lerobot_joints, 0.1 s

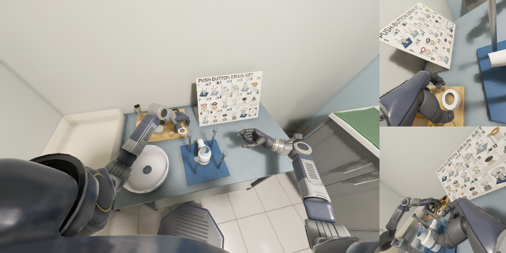R joints 57 38 -63 62 118 -82 -11, 477 -150 151, -42 90 -14, 90 43 0, 28, tips 15 17 124, 15 76 125, 7 44 74, -10 40 66, -22 39 59. L joints 41 34 -54 85 39 -69 -18, 552 170 59, 0 0 -100, -84 54 0, 66, tips 15 -6 125, 24 -87 126, 6 -87 125, -10 -41 66, -22 -39 60. Torso joints 629. Base. Head 13 52. Camera 107 17 664, 60 14 -79, 23 -97 0
{"right_j1.pos": 57.4, "right_j2.pos": 37.9, "right_j3.pos": -62.8, "right_j4.pos": 61.8, "right_j5.pos": 117.9, "right_j6.pos": -82.4, "right_j7.pos": -11.4, "right_grip.pos": 29, "right_thumb_x.pos": 14.7, "right_thumb_y.pos": 17.1, "right_thumb_z.pos": 124.3, "right_index_x.pos": 15.2, "right_index_y.pos": 76.1, "right_index_z.pos": 125.1, "right_middle_x.pos": 6.6, "right_middle_y.pos": 43.5, "right_middle_z.pos": 74.0, "right_ring_x.pos": -9.9, "right_ring_y.pos": 39.9, "right_ring_z.pos": 65.8, "right_little_x.pos": -21.6, "right_little_y.pos": 39.4, "right_little_z.pos": 59.2, "left_j1.pos": 41.4, "left_j2.pos": 33.8, "left_j3.pos": -53.8, "left_j4.pos": 85.0, "left_j5.pos": 38.8, "left_j6.pos": -69.3, "left_j7.pos": -18.3, "left_grip.pos": 69, "left_thumb_x.pos": 15.0, "left_thumb_y.pos": -6.4, "left_thumb_z.pos": 124.8, "left_index_x.pos": 23.9, "left_index_y.pos": -87.4, "left_index_z.pos": 125.8, "left_middle_x.pos": 5.9, "left_middle_y.pos": -87.2, "left_middle_z.pos": 125.4, "left_ring_x.pos": -10.1, "left_ring_y.pos": -40.6, "left_ring_z.pos": 65.8, "left_little_x.pos": -21.6, "left_little_y.pos": -38.9, "left_little_z.pos": 59.5, "t1.pos": 629.1, "forward.pos": 0.0, "left.pos": 0.0, "turn_left.pos": 0.0, "pan.pos": 13.2, "tilt.pos": 51.6}

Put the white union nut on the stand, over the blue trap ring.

{"right_j1.pos": 57.3, "right_j2.pos": 37.9, "right_j3.pos": -62.8, "right_j4.pos": 61.8, "right_j5.pos": 117.9, "right_j6.pos": -82.4, "right_j7.pos": -11.4, "right_grip.pos": 28, "right_thumb_x.pos": 14.8, "right_thumb_y.pos": 16.9, "right_thumb_z.pos": 124.9, "right_index_x.pos": 15.2, "right_index_y.pos": 76.4, "right_index_z.pos": 124.9, "right_middle_x.pos": 6.6, "right_middle_y.pos": 43.5, "right_middle_z.pos": 74.1, "right_ring_x.pos": -9.9, "right_ring_y.pos": 39.8, "right_ring_z.pos": 65.8, "right_little_x.pos": -21.6, "right_little_y.pos": 39.5, "right_little_z.pos": 59.1, "left_j1.pos": 41.3, "left_j2.pos": 33.8, "left_j3.pos": -53.8, "left_j4.pos": 85.1, "left_j5.pos": 38.7, "left_j6.pos": -69.3, "left_j7.pos": -18.1, "left_grip.pos": 69, "left_thumb_x.pos": 15.1, "left_thumb_y.pos": -6.4, "left_thumb_z.pos": 124.8, "left_index_x.pos": 23.9, "left_index_y.pos": -87.6, "left_index_z.pos": 125.8, "left_middle_x.pos": 5.9, "left_middle_y.pos": -87.3, "left_middle_z.pos": 125.5, "left_ring_x.pos": -10.2, "left_ring_y.pos": -40.6, "left_ring_z.pos": 66.0, "left_little_x.pos": -21.0, "left_little_y.pos": -39.0, "left_little_z.pos": 59.3, "t1.pos": 629.1, "forward.pos": 0.1, "left.pos": 0.0, "turn_left.pos": 0.0, "pan.pos": 13.2, "tilt.pos": 51.6}
